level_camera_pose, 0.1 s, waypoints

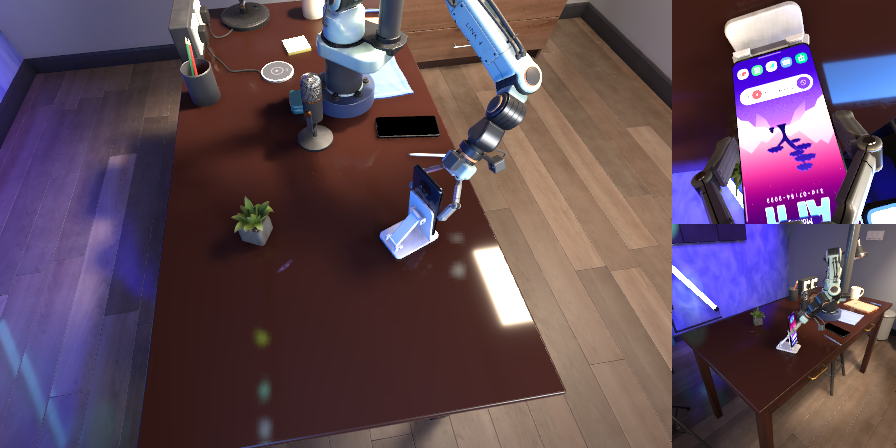R 166 565 417, -51 81 -29, 50 0 -87, 75. Camera 677, -2 84 54, 100 2 0
R542641354449581471550500413075

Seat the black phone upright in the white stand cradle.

R541641354450581471550500413055
